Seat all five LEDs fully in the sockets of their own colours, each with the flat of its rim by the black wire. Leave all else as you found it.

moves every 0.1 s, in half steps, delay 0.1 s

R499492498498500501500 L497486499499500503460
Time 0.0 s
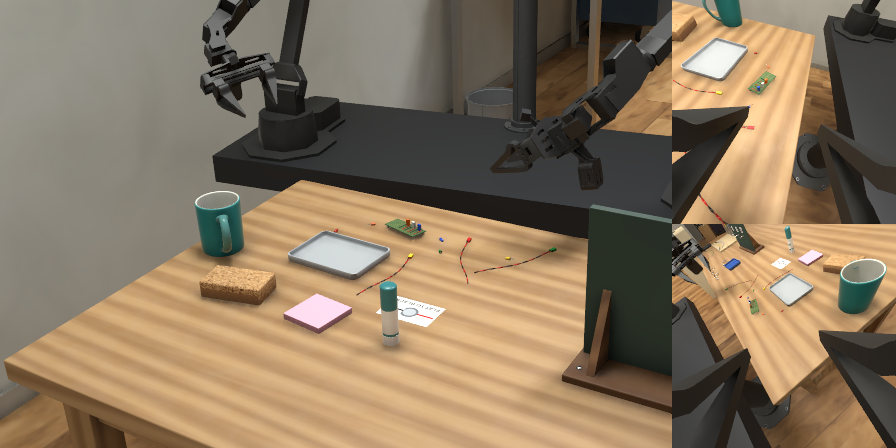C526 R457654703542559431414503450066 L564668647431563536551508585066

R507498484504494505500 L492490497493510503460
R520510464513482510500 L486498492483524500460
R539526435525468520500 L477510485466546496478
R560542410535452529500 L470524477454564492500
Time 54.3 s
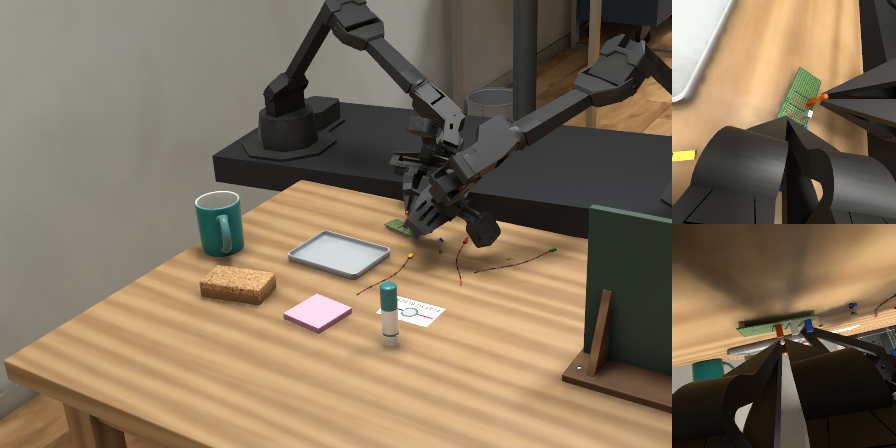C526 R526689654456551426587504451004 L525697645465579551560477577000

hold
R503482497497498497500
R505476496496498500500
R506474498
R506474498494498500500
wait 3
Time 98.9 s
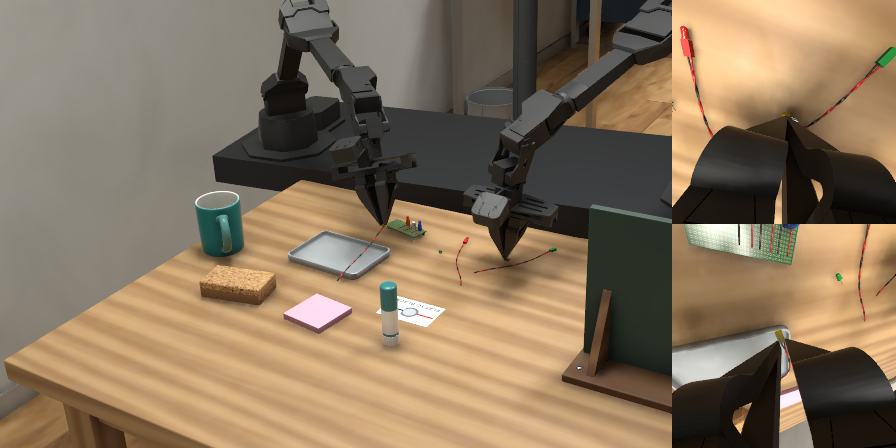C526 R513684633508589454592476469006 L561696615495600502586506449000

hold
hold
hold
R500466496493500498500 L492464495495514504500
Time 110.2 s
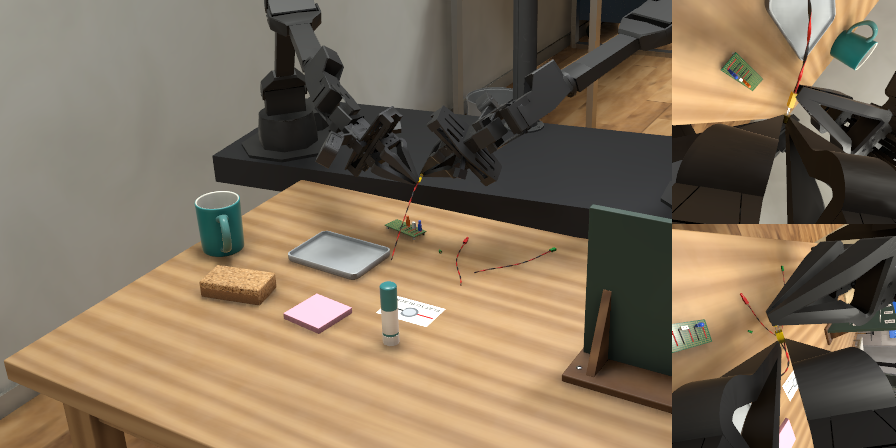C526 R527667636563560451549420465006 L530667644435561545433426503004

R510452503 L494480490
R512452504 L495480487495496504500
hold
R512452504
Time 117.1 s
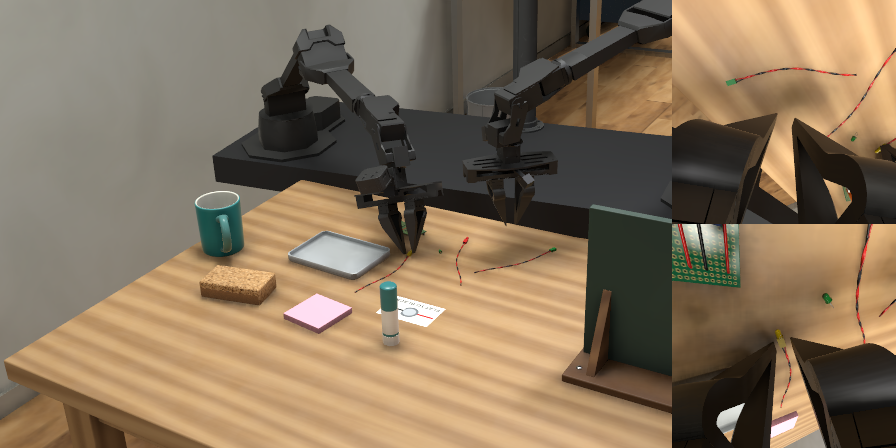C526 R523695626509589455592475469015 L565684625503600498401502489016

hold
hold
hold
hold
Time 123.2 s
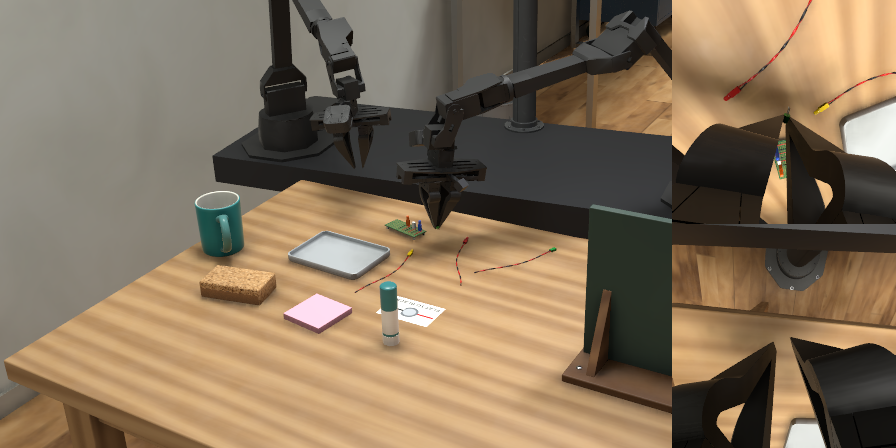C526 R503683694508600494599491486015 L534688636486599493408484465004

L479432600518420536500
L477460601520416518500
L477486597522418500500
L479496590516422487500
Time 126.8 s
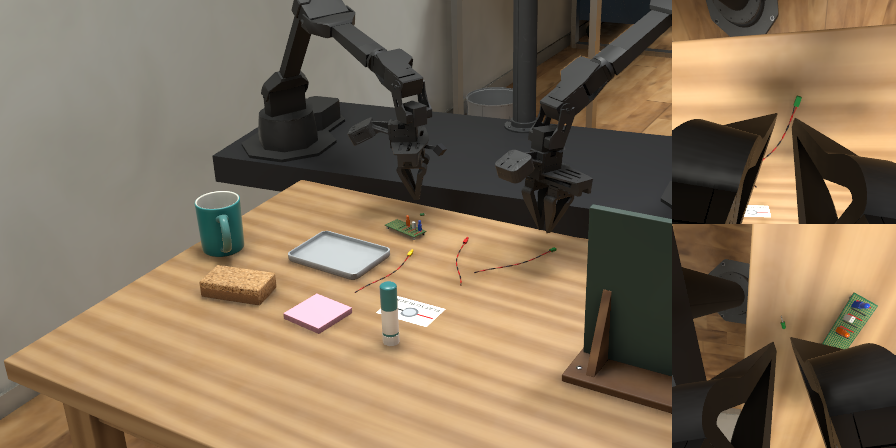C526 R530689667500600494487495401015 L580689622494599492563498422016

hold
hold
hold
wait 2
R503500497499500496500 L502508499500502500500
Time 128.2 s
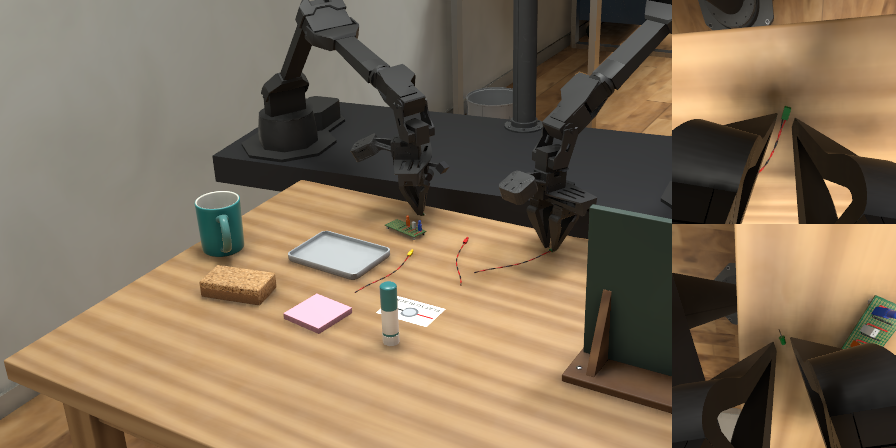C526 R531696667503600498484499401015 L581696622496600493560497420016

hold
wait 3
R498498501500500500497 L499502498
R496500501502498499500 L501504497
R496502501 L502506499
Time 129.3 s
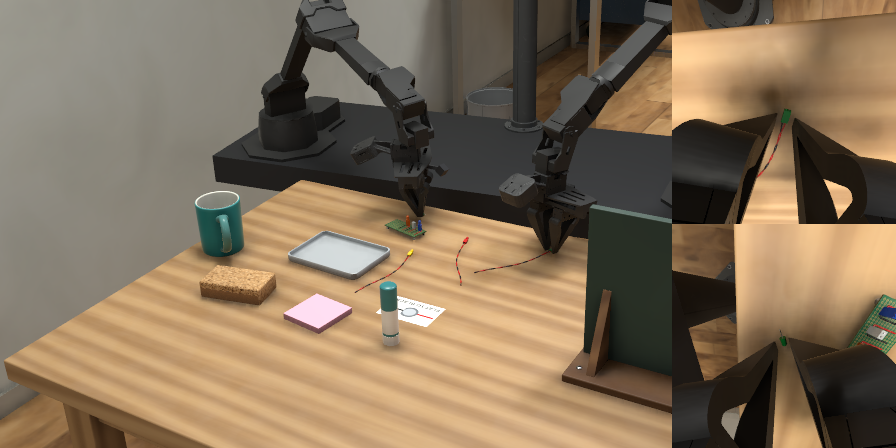C526 R530697667504600499485500401012 L581697622495600493560497420016

hold
hold
hold
hold
hold
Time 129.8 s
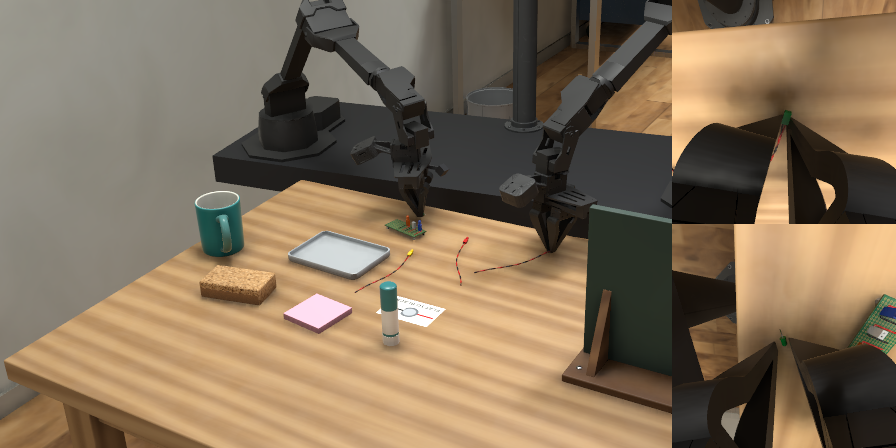C526 R530697667504600499485500401013 L581697622495600493560497420005

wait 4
R500490496499500496500 L499490496499500503500
R502482493496500495500 L496482495498500505500
R503480490495500493500 L495480493
hold
hold
hold
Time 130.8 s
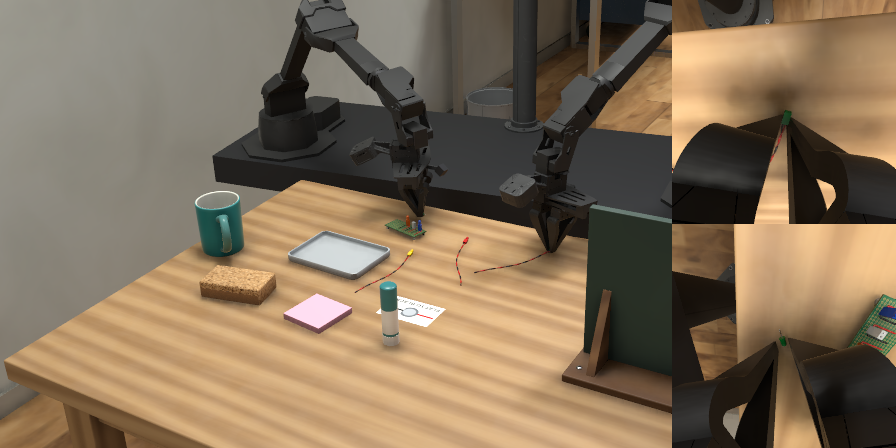C526 R530697667505600499485500401011 L581697622495600493560497420005

hold
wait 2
R503482492496500495489
hold
hold
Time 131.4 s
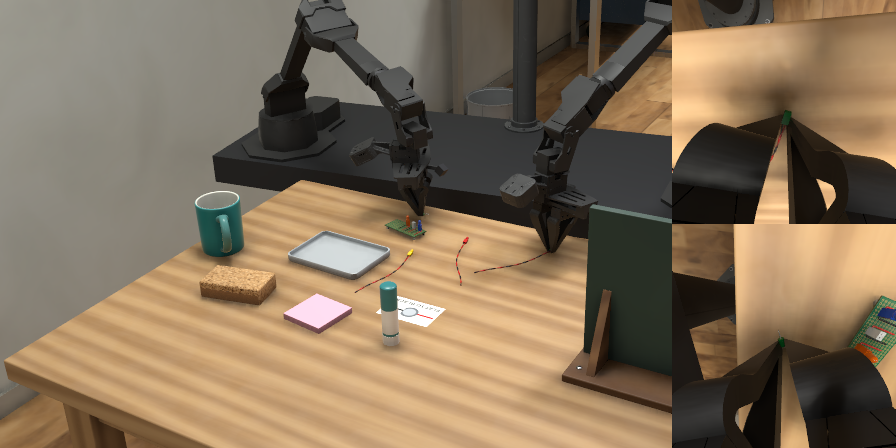C526 R531697667506600499485500401004 L581697622495600493560497420005

hold
R502482493495500498500
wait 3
R500442489491506488500 L489450494493500509500
R502404482485516478500 L480420493491498514500
R499376470482532460500 L463384497487492522500
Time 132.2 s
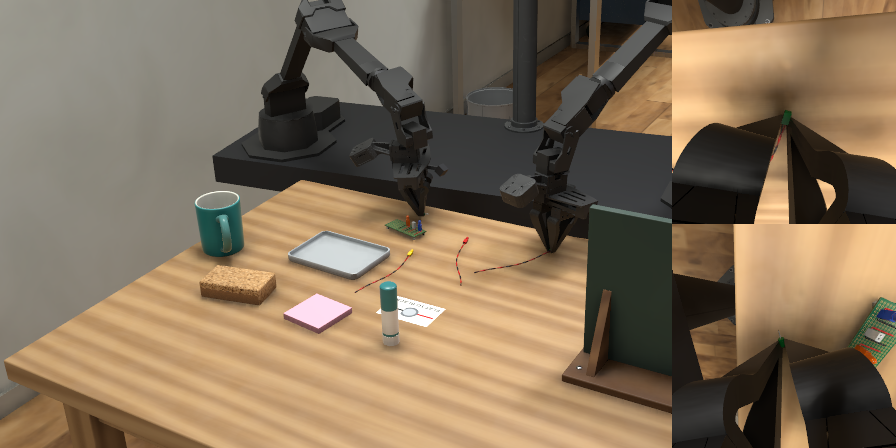C526 R531697667506600499485500401004 L581697622496600493560497420005

R498360456483548446500 L441360502484488532500
R496388450503556437500 L415370507485482538500
R495420448521556432500 L396390513487476539500
R496418446523558427500 L382408516488470537500
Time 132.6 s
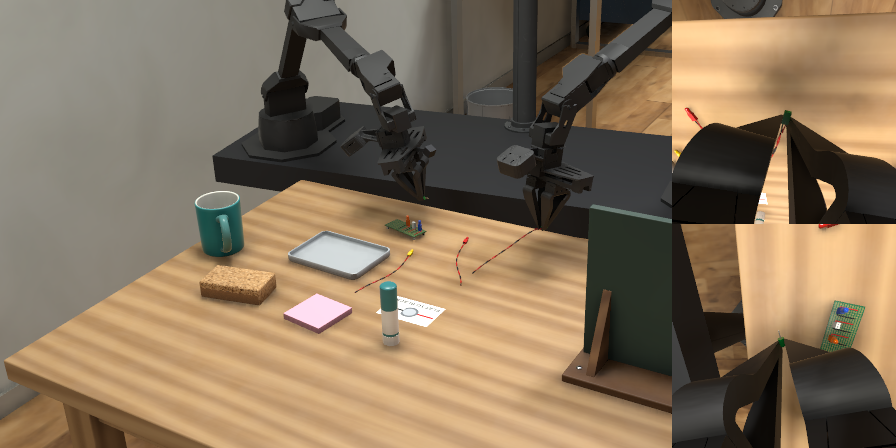C526 R531686663526596494465504406004 L576685622487598488566499424005

R497410443515564423500 L372416518488468535500
R497422443512572427500 L365432518486466536500
R496430446511578429500 L360446520483466539500
R495426448510580432500 L356454522485466544500
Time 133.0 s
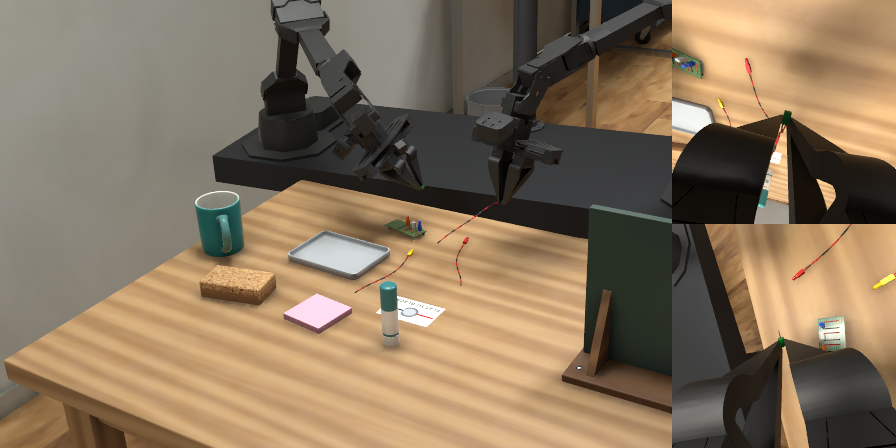C526 R530679655558581492444533424004 L558673624474594479578508438005

R498422449509580434500 L356462522489470549500
R496424452509576441500 L366468520495474549500
R496430452508566450500 L381474518499480548500
R492446452506548466500 L403478516501484540500
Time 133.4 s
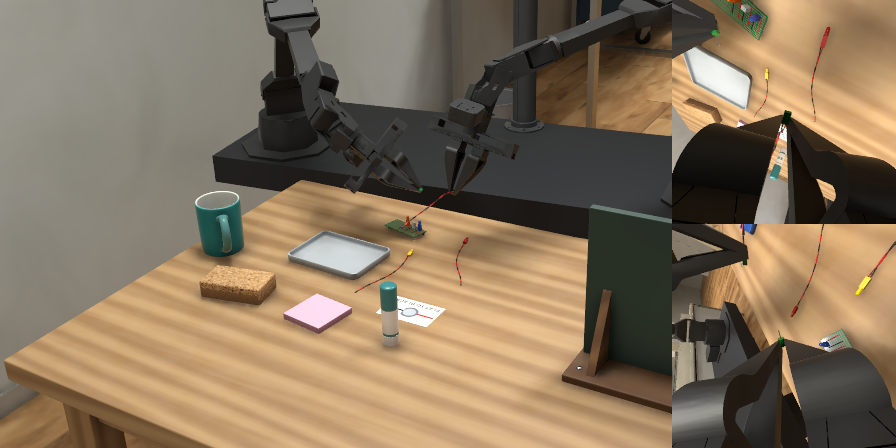C526 R530677648574560471434560456004 L538670627459585467585523453005

R489460449503528480500 L424480514500490532500
R489468459 L450480509500494522500
R492476469498506494500
L482478503
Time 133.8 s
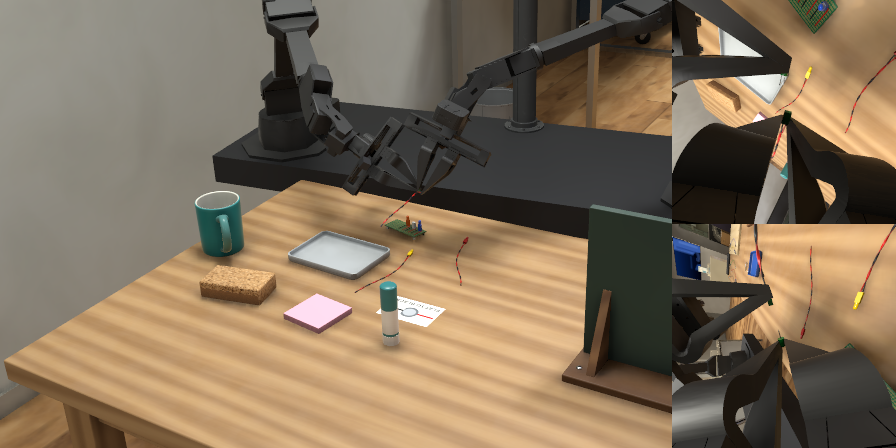C526 R529673642575552459435571472004 L526670629448578464584538461005

hold
hold
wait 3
R503480490496502501500 L492472501498502507500
R506478487 L492466501
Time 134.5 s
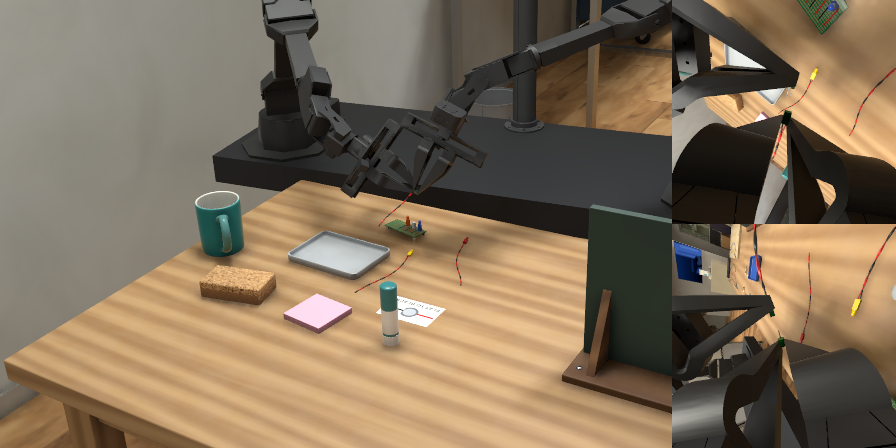C526 R529674640575552458435571473004 L525669629448577464584539461005

R509476484495502504500 L493464498
R509476486495502504500 L493464498
R508478486 L493464498497500508500
R506478487497500503500
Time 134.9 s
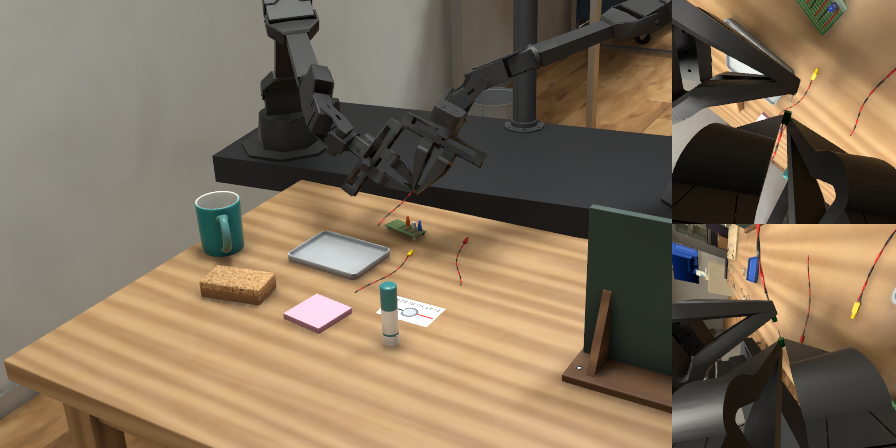C526 R529673639573554458433570474004 L525669630447577465583539460005

R501478487
R499478487
hold
R503478490497502497500 L493468505498502507500
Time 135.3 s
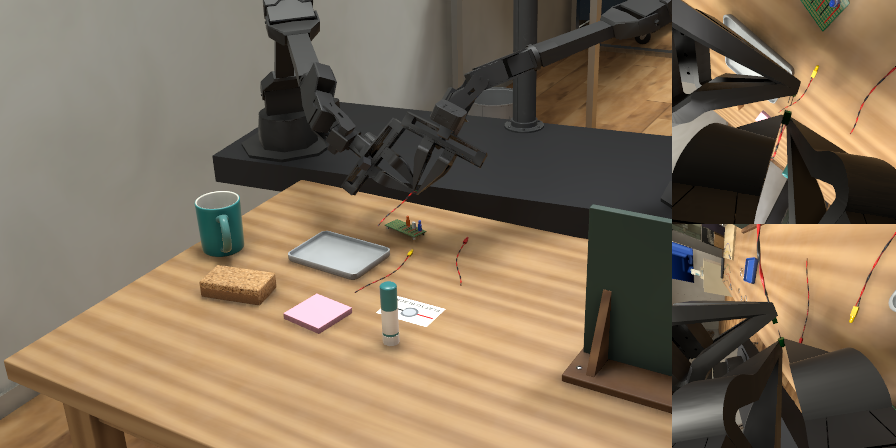C526 R529673638572555458432568474004 L525669629447577464584539461005

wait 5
R506474493495502498500
R506470493491500499500
R505474492493500498500
R505476492
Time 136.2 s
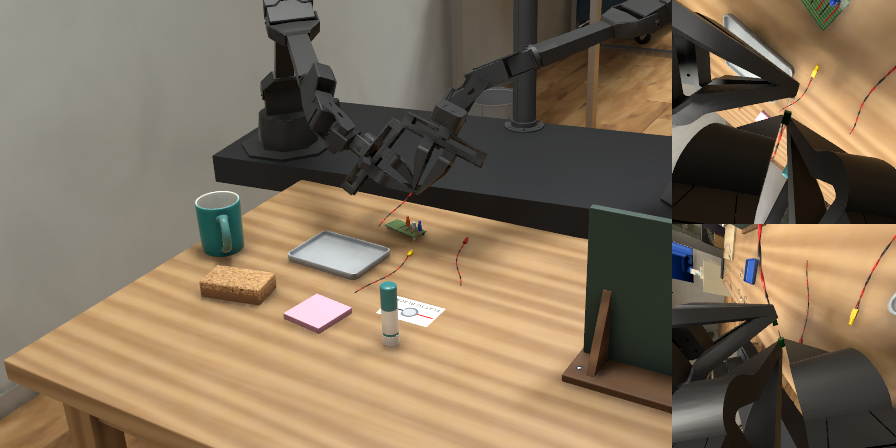C526 R529673637571555457431568474004 L525669629447577464584539461005

R503476490
hold
hold
R503478490
hold
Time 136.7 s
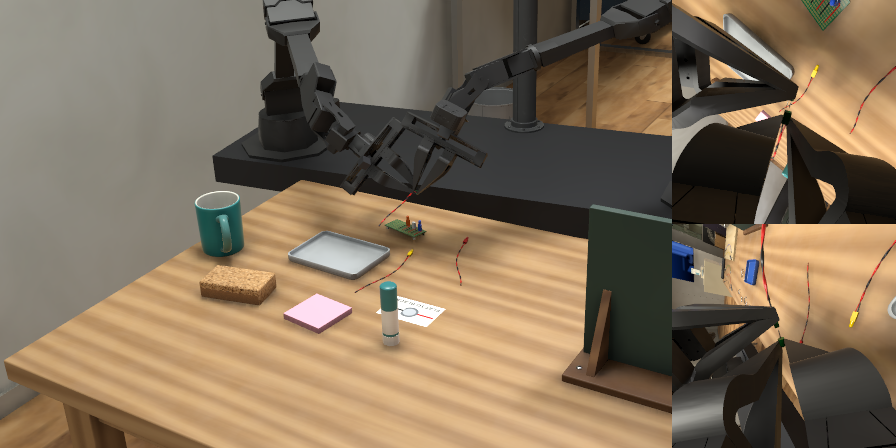C526 R529672637571555457431568473004 L525669629447577464584539461005

hold
R504478494497502499500
hold
hold
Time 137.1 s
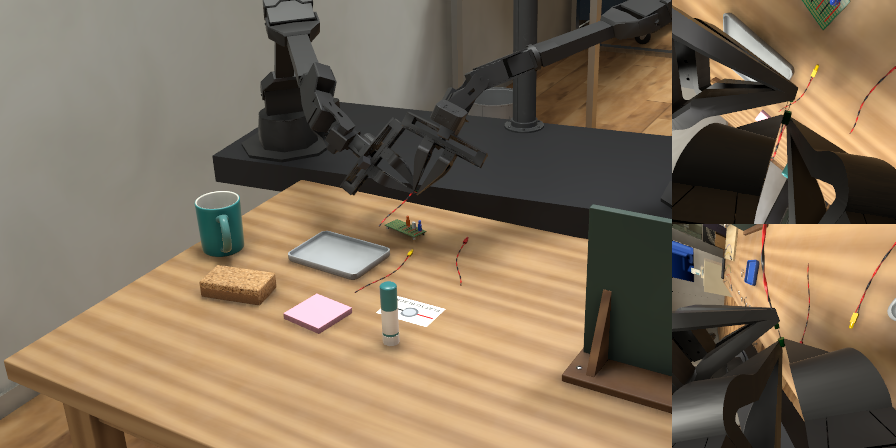C526 R529672637571555457431568473004 L525669628447577464584539461005

R504478494
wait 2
R508474493493502498500
R510472494
R510470494 L492468507
R509470496
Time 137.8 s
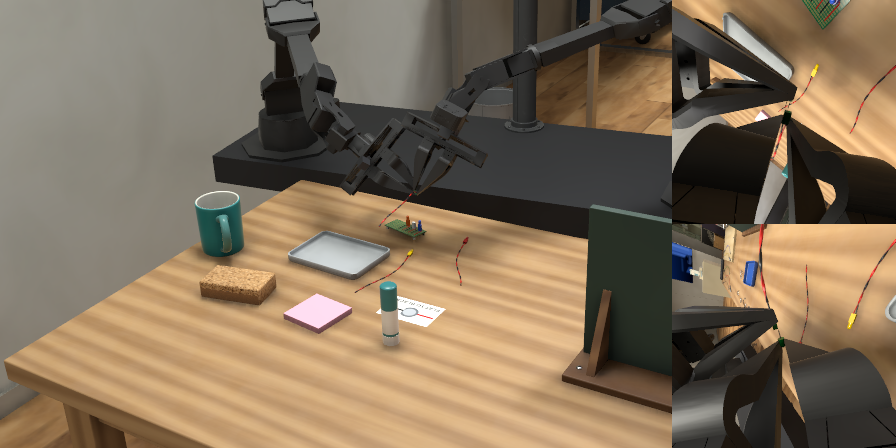C526 R528672636571556456431567473004 L525669628447577464584539461005

R507470497496500495500
hold
R509470496
R511470496495502498500
R510472494493502498500 L491468510
L490468513
R509470495493502498500 L489468517498504507500
R504470494494502496500 L490470519
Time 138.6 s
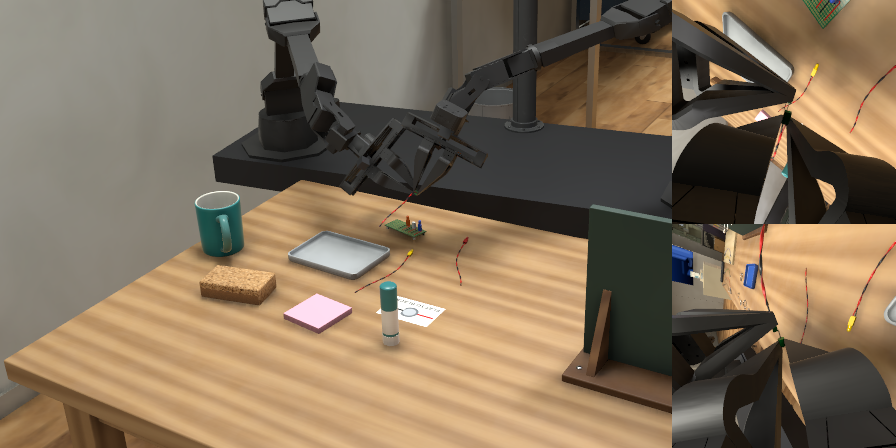C526 R528672636570555455430567474004 L525669628447577464584539462005

R503468492 L489470521
R501468491496504495500
L489470521498506505500
hold
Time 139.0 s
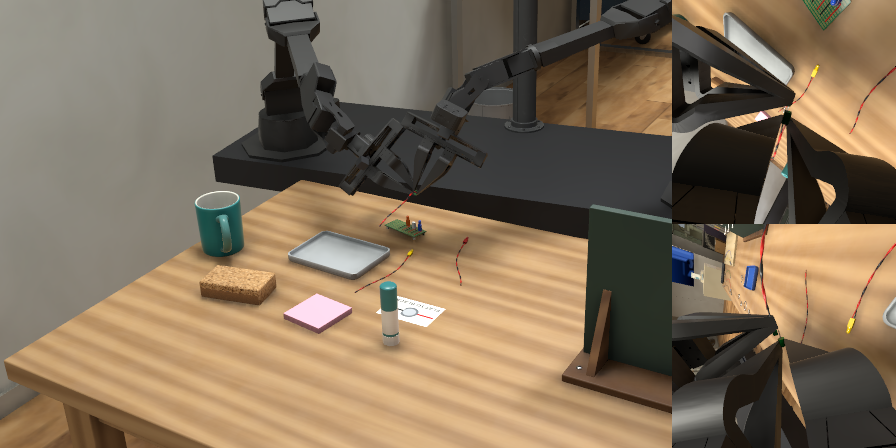C526 R528672635570555454430567474004 L525669629447577464584539462005

hold
R506472500497500497500 L491470510
R506474504499498496500 L493468498498500507500
R507474506
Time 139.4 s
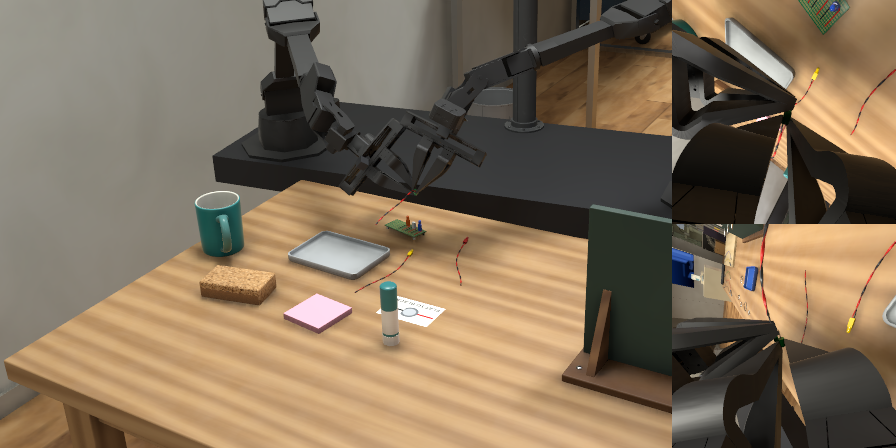C526 R528672635570555454431567475004 L525669630447577464583539460005

R507474506499496496500
hold
hold
R505472502497498497500
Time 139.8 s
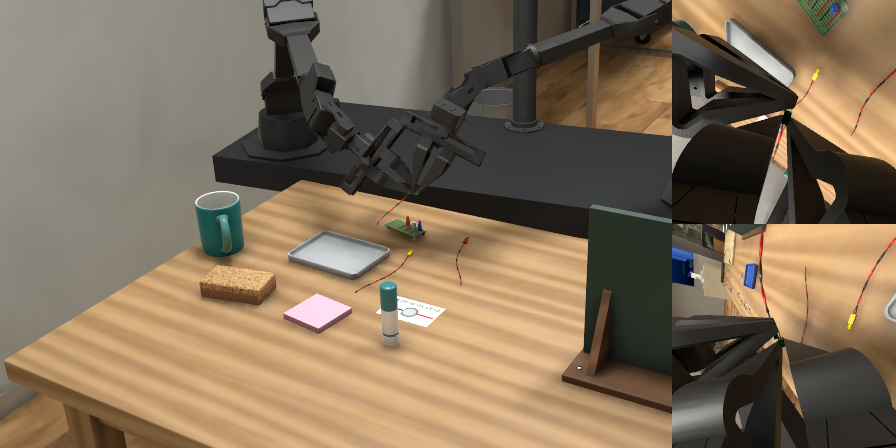C526 R528672636571555456431568475004 L525669630447577464583539460005

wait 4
R506474504499498496500
R507474508500496496500
R508474510500496496500
R507474508500496496500
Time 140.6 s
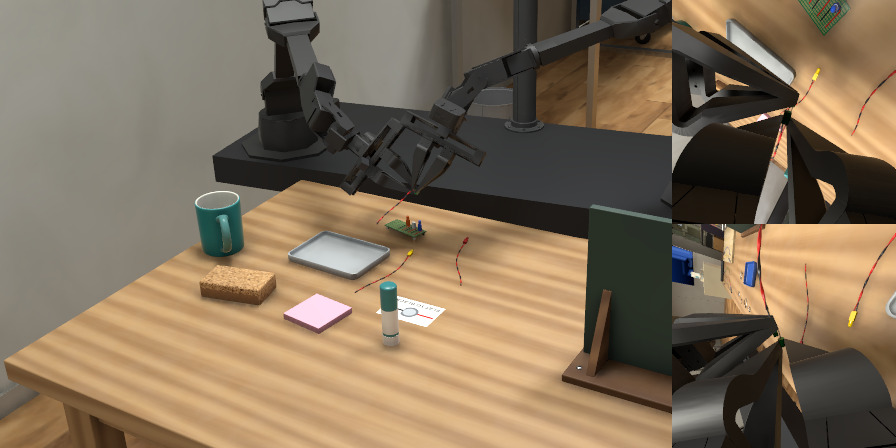C526 R528672637572555458432570476004 L524669630447577464583539460005

hold
hold
hold
hold
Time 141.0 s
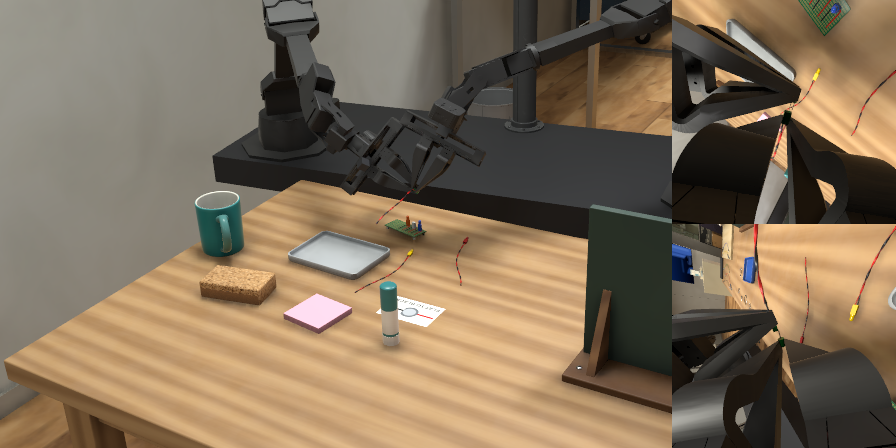C526 R529673638572556459433570477004 L524669630447577464583539460005

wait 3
R504472500493496498500
R504470500491494499500
R503470501489492500500
hold
hold
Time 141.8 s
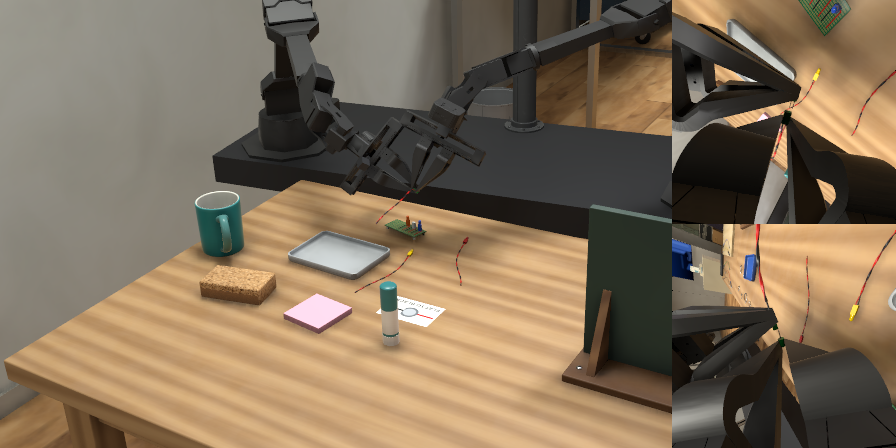C526 R529673638573556460433569474004 L524669630447577464583539460005

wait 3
R503470497
hold
hold
R503470497496500495500
hold
R503468497497502493500
R500468496
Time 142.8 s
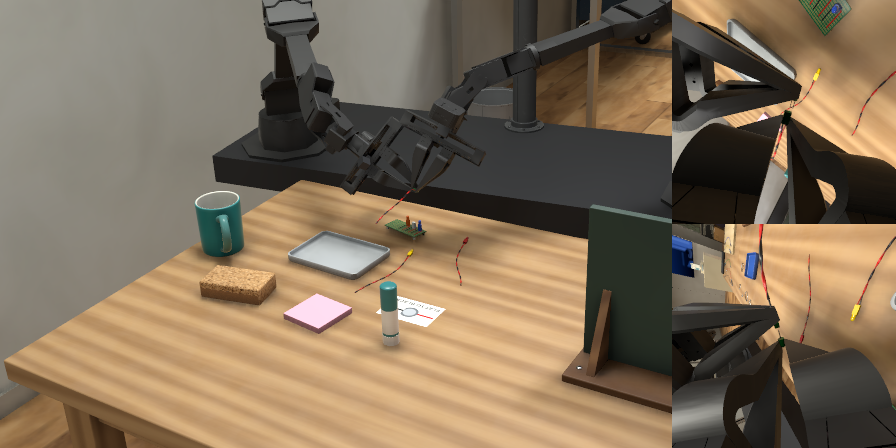C526 R529672638574555461433570473004 L524669630447577464583539460005

R500470494494502496500
R502472493493502498500
R503474492
R503474492494504500500
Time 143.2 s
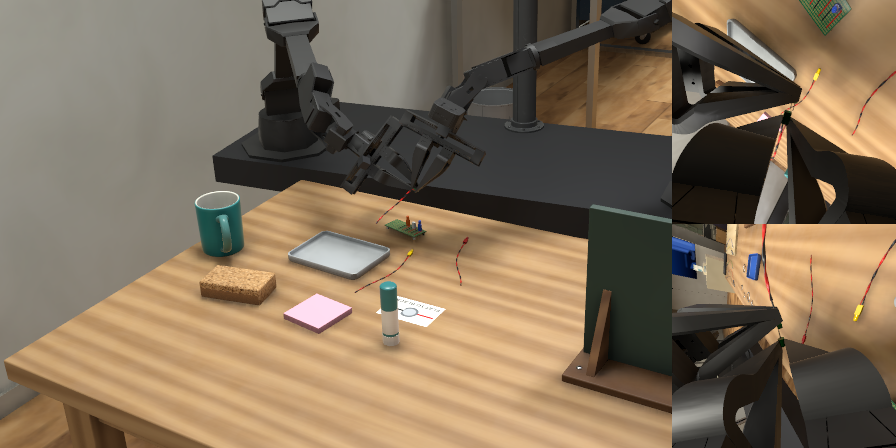C526 R529672638574554460434570473004 L524669630447577464583539460005

R502472495495502498500
R500472496
R499470498496500495500 L495472498
R499470496 L496472500
R498470494496502495500 L494472502
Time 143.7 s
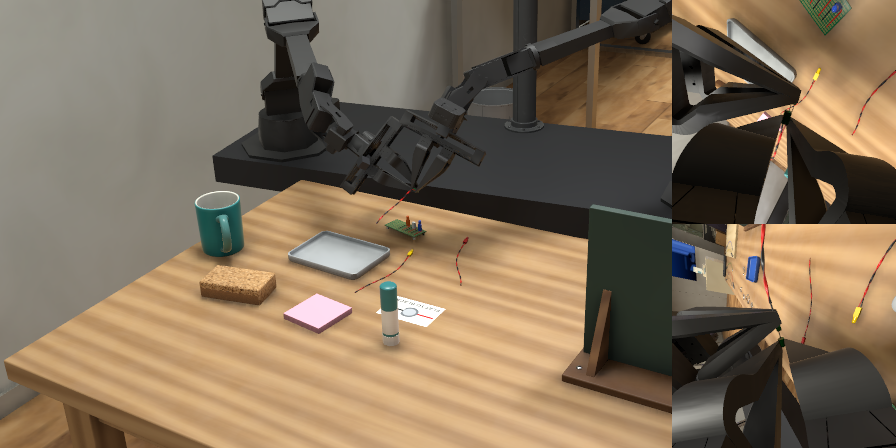C526 R529672638573554459434570474004 L524669630447577464583539460005

R497472493495504498500 L495474504500502504500
R498470490493504498500 L494474507
L495474508
L493474509
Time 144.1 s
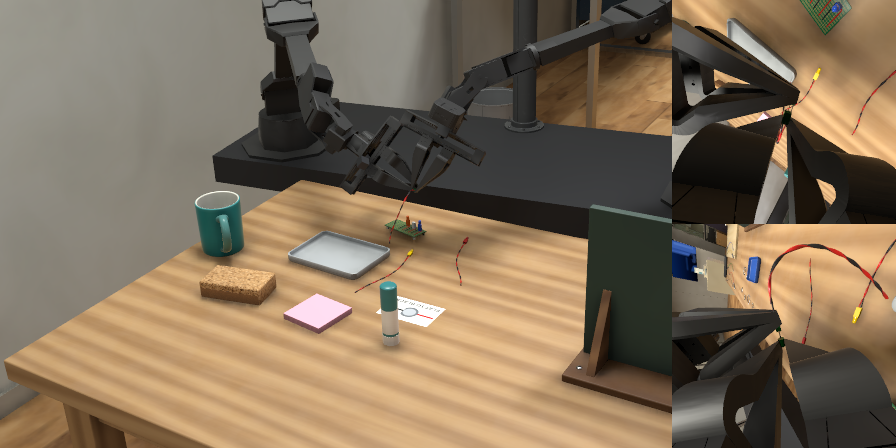C526 R529672637573554459434570474004 L524669630447577464583539460005

hold
R496468491494504496500
hold
hold
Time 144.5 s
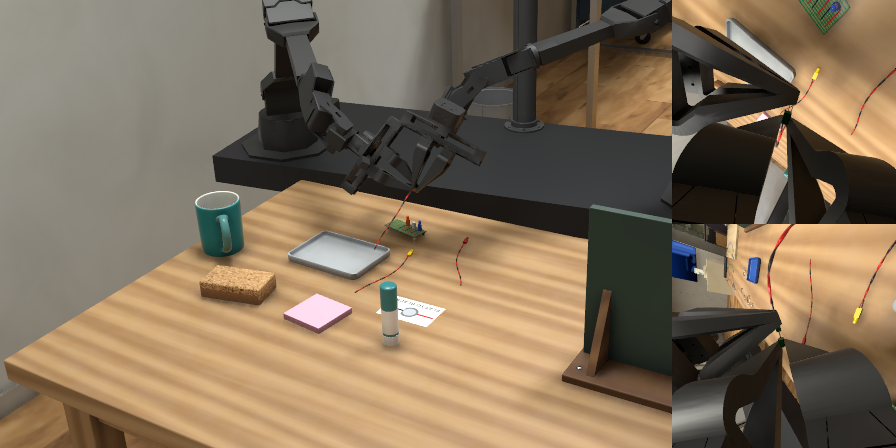C526 R529672637573554459434570474004 L525669630447577464583539460005

hold
hold
hold
hold
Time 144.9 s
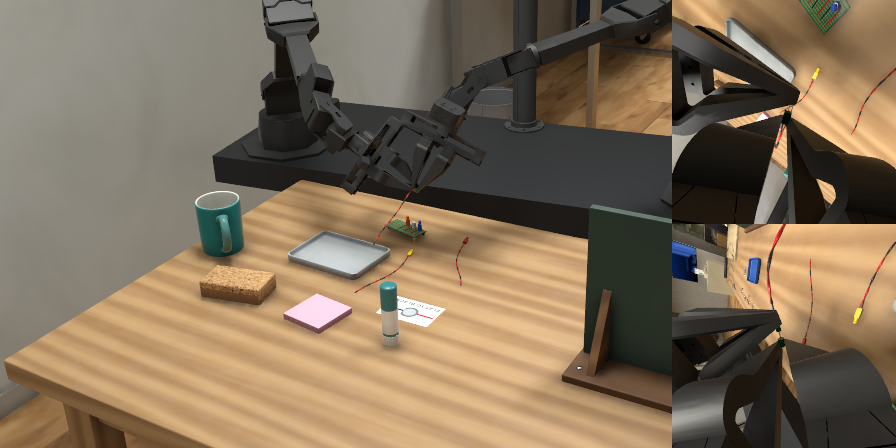C526 R529672637573554459434570474004 L525669630447577464583539460005

hold
R499470498495500498500 L493474505
R503470501495498498500 L494472500498500507500
R503470503 L495472498
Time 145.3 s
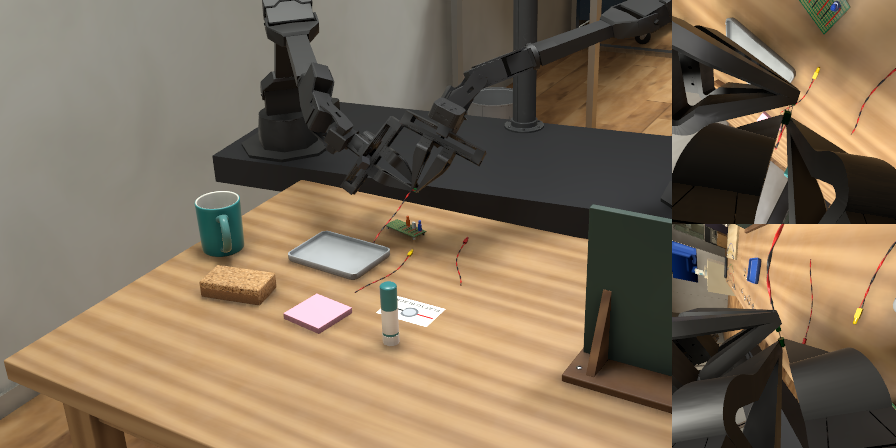C526 R529672637573554459434570474004 L525669630447577464583539460005

hold
R503470503497498497500
hold
hold
hold
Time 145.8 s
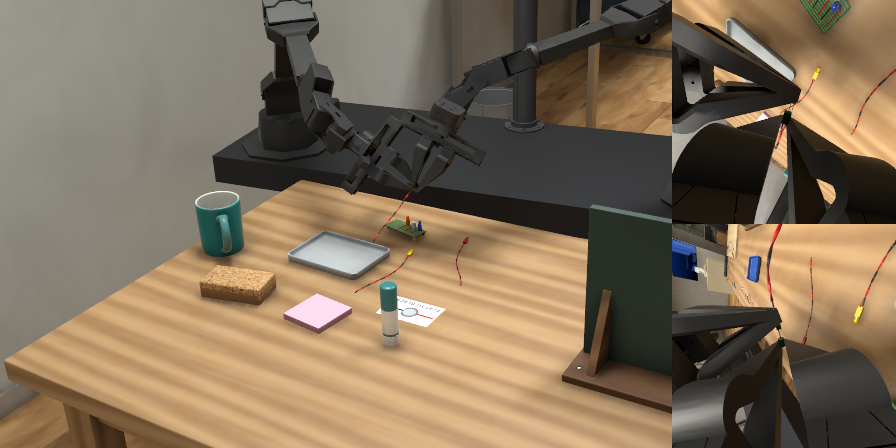C526 R529672638574554460434571474004 L524669630447577464583539460005

hold
R501470497496500495500
R499468498
R501468497
R502470495493502498500
R504472494
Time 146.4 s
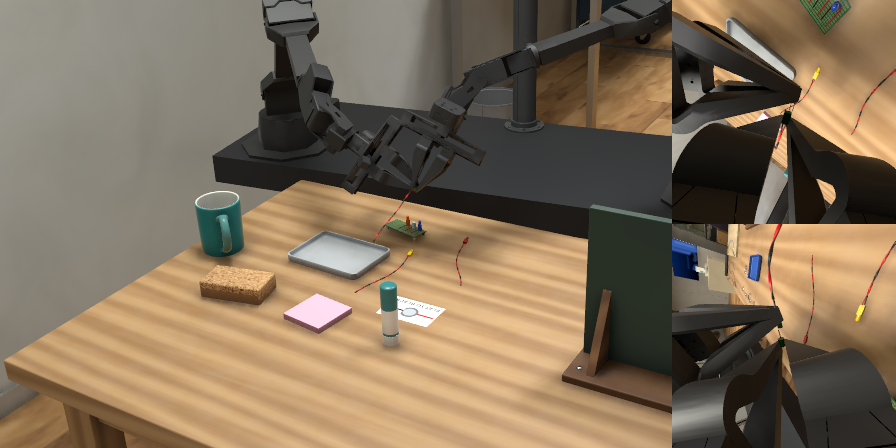C526 R529671638574553460435571474004 L524669630447577464583539460005

hold
R505470496
R501468497495500498500
R499468496496500495500 L496474500
R496466495 L495474504
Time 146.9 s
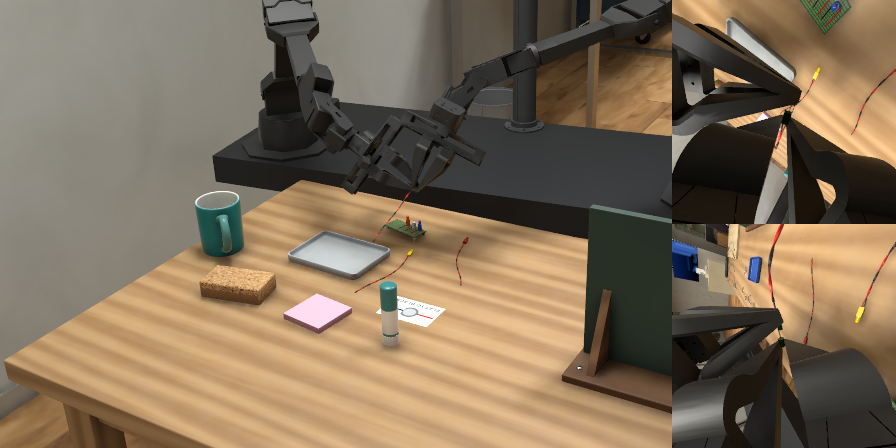C526 R529671638574553459434571474004 L524669630447577464583539460005

R495468493494502496500 L494474507
R496468491493504498500 L495476508500502506500
R498468488 L495476508
R498468488493504498500 L494476511
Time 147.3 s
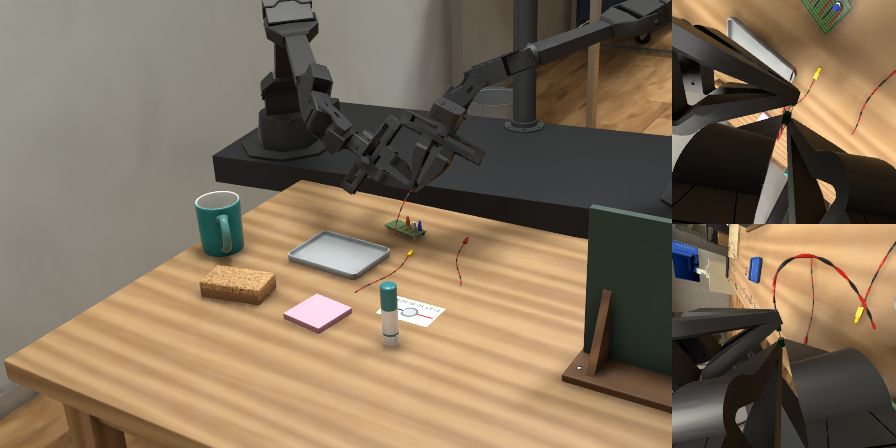C526 R529671637574553459435571474004 L524668630447577464583539461006

hold
R498466488492504497500
hold
hold
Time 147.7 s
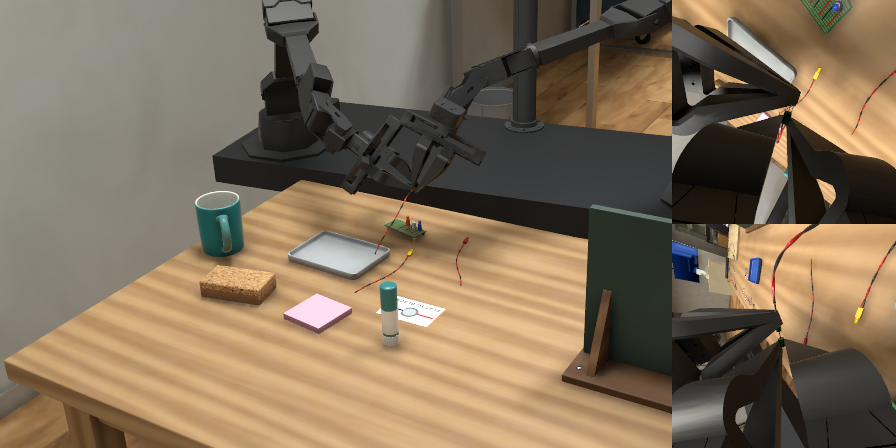C526 R529671637574553459434571474004 L524669630447577464583539461005

hold
R496466491
hold
hold
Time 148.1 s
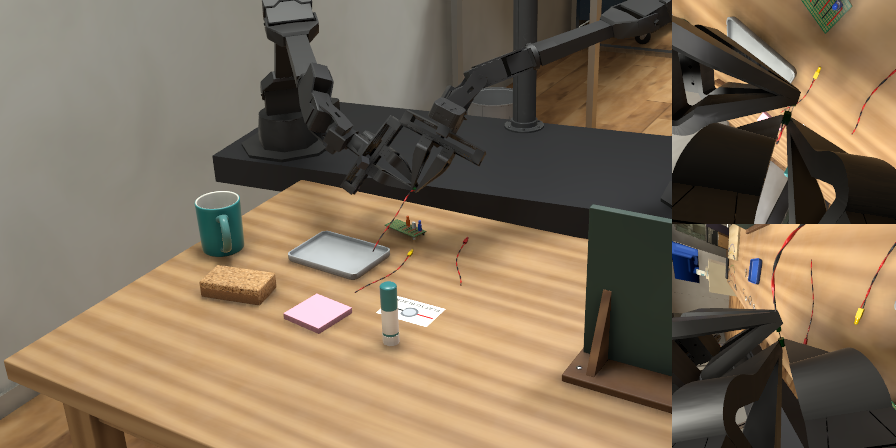C526 R529671637574553459434571474004 L524668629447577464583539461005

hold
hold
hold
hold
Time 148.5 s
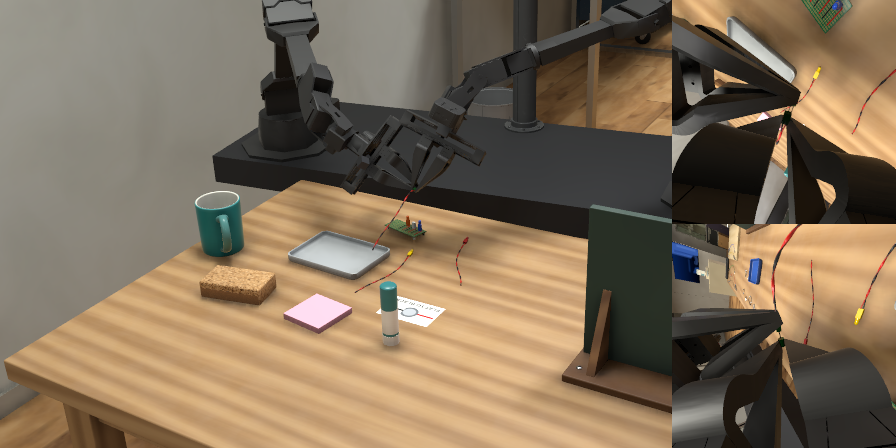C526 R529671637574553458434571474004 L524668629447577464583539461005

hold
R499468496495500498500 L494474507
R503470501497498497500 L494474500
L496474500498500507500
R503470501 L495472498498500507500
hold
